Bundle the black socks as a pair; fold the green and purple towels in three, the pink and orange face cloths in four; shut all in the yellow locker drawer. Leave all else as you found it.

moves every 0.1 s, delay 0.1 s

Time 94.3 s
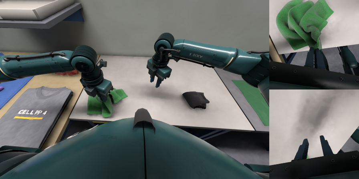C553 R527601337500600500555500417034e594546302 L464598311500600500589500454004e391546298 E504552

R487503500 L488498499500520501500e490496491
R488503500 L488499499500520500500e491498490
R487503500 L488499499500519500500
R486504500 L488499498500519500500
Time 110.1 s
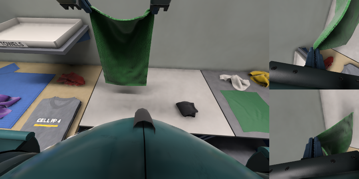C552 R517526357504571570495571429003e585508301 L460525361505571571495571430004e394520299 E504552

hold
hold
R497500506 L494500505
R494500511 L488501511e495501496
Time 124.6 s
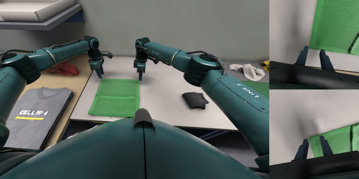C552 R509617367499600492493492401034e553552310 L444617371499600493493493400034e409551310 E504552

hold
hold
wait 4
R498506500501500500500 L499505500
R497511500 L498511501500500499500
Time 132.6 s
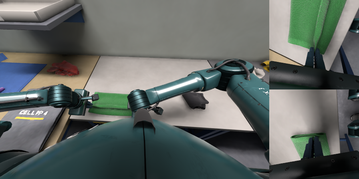C552 R505621310503594534494534406004e576555307 L440621314502594534493534406004e372549269 E504552

hold
hold
R500499500500501500510 L500500500500500500510
R500499500499501500512 L500499499499500500512
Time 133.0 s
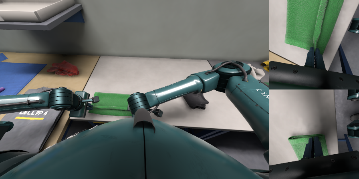C552 R505622309503594534494534406004e576556307 L441622313502594534493534406004e372549269 E504552

R500499499
R500499499499500501510 L500499499499500500507
R500498498499500501500 L500499498499500500500
R499499498498500500504 L500499497498500500505
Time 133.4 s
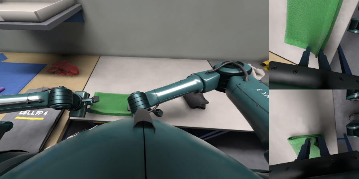C552 R505622308502594533493533406024e576556307 L441622313502595533493533406023e372549269 E504552

R499499496497500500500 L500499496497500500500
R499499494496500500500 L500499494496500500500
R500500489494500501500 L499499489495500500500
R499500484493500501500 L499500485493500500500
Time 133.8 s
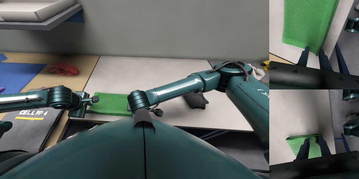C553 R505621306502596528493528404028e576556307 L441621311502596528493528404028e372549269 E504552

R499499484492500501500 L499500484492500501500
R499498487492500500504 L499498487492500501504
R501493492493500500500 L500492492493500500500
R503485496494500500500 L499485496494500500500
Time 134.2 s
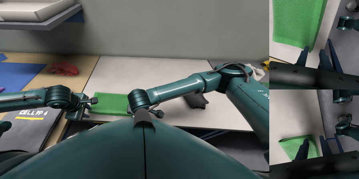C553 R504621300501598517493517402032e577557307 L440621305501598518493518402032e372548268 E504552

R506476499494500501500 L499477499494500501500
R508471500495500501503 L499472500494500501503e499489503
R510471502496500500500 L500471502495500500500e499487503
R512472503496500500500 L499472504497500500500e500490502
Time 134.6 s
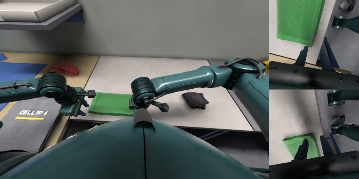C553 R507610300500600510493510401035e581553307 L440611305501600509493510401035e371545269 E504552

R516474506497500500500 L497474508497500501500
R520474509497500500500 L497474512497500501500
R525474513 L497473515497500500500
R528473516497500500504 L497473517498500500503
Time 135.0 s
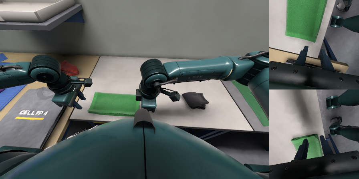C552 R514599303500600505493505400035e588547305 L439600308500600505493505400035e372541270 E504552

R532473518 L496473521498500500500
R535473520497500500505 L496473523497500500500
R538472522 L495473526
R537474522498500500500 L495475525498500500500
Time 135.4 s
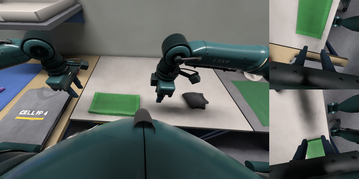C552 R528588311500600502493502400040e600540299 L437588317501600501493501400038e373539275 E504552

R524484514 L497484516
R509494505499500499500 L499494506499500501503
R501500500 L499500501
L499500500500500500500
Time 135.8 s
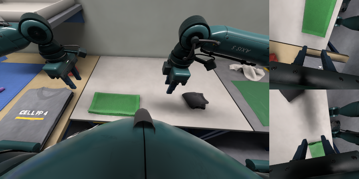C552 R536582316500600500493500400040e608537294 L436582323500600500493500400041e376538279 E504552

L500500500
hold
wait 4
L500501499
hold
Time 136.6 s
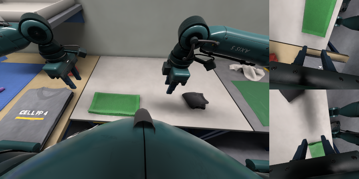C552 R536582316500600500493500400040e607537294 L436582323500600500493500400041e376538279 E504552

hold
hold
R516513506500497500500
R531527511500494500500
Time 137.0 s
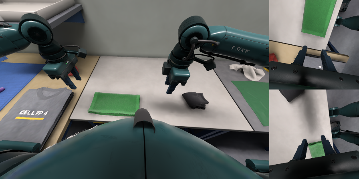C552 R536583316500600500493500400040e607537294 L436583323500600500493500400041e376538279 E504552

R539534512500493500500
R536533511500492500500
R532533510500492500500
R529532509500493500500
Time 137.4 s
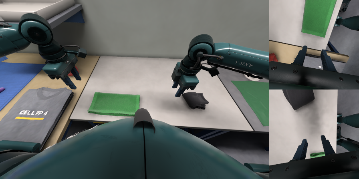C552 R551596321500600500504500400040e616543285 L436583323500600500493500400041e375538279 E504552

R527532508500493500500
R524532507500493500500e508506488
R520533507500495500500
R517533506
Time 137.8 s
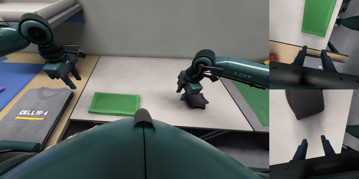C552 R562610324500600500514500401040e621547279 L436582323500600500493500400041e375538279 E504552

R515533504
R514531503
R513524503
R513517502
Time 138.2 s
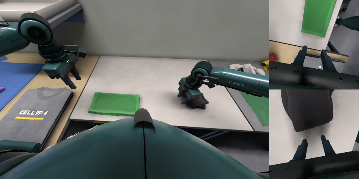C552 R568623326499600499515500401040e622551276 L436582323500600500493500400041e376538279 E504552

R514510500
R516505499
R517502499
R518500500
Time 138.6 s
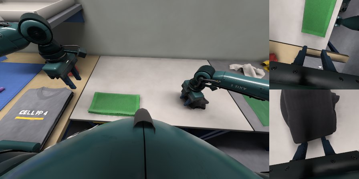C552 R574627326499600500514500401040e624552273 L436582323500600500493500400041e376538279 E504552

R519500500
R521500499
R522500498
R523500498
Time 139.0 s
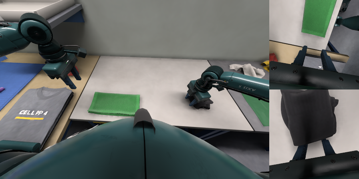C552 R582627326499600500514500401040e626551269 L436582323500600500493500400041e376538279 E504552

R524500498
R525500498
R528500498
R526500498
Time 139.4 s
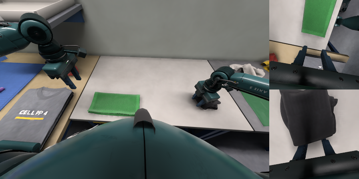C552 R592627325499600500514500401040e629549263 L436582323500600500493500400041e376538279 E504552

R517500499
hold
R500500500
hold
hold
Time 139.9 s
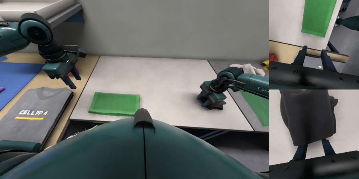C552 R598627324499600500514500401040e630549260 L436582323500600500493500400041e376538279 E504552

hold
R495496500500499499500
R490491500
R485484499
R483477498
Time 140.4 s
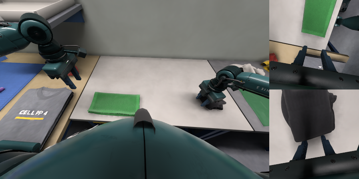C552 R595624324500600500515500401040e630548261 L436582323500600500493500400041e376538279 E504552

R479468497
R476461496e499487506
R473458495
R472460494
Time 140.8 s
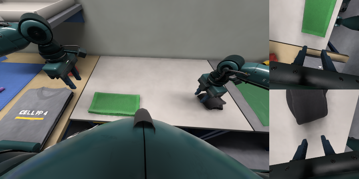C552 R586610323500600500515500401040e630545262 L436582323500600500493500400041e376538279 E504552

R470465493
R468469493500501500500
R465472493
R464474493500502500500
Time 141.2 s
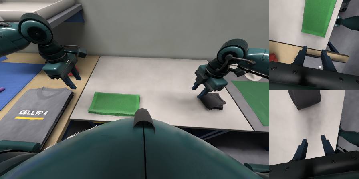C552 R574596320501600500514500401040e628541267 L436582323500600500493500400041e376538279 E504552

R462476493
R459478492500502501500
R456480491
R459483492500501500500e478490529 Le499500500
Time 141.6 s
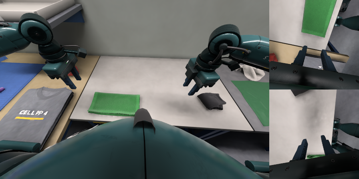C552 R557586317500600500512500401040e623539277 L436582323500600500493500400041e376538279 E504552

R473489494499501500500
hold
hold
hold
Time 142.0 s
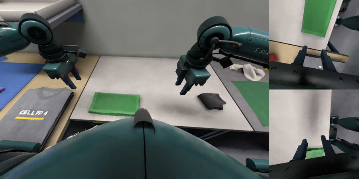C552 R548582315501600500511499401040e617536285 L436582323500600500493500400041e376538279 E504552

hold
hold
R500500501
hold
hold
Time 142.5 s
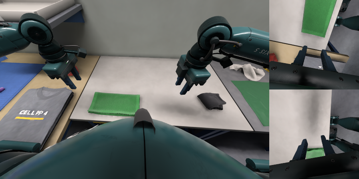C552 R548582315500600499511499401040e617536285 L436582323500600500493500400041e375538279 E504552

hold
B497501500
B488501500
B475501500
B461502500
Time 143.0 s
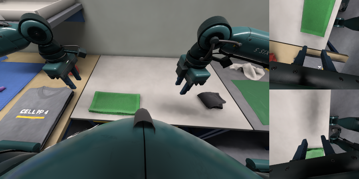C553 R548583315500600499511499401040e617536285 L436583322500600499493499400041e376538279 E504552

R500499498 B450503500
B441504501
B436504501
B434504500
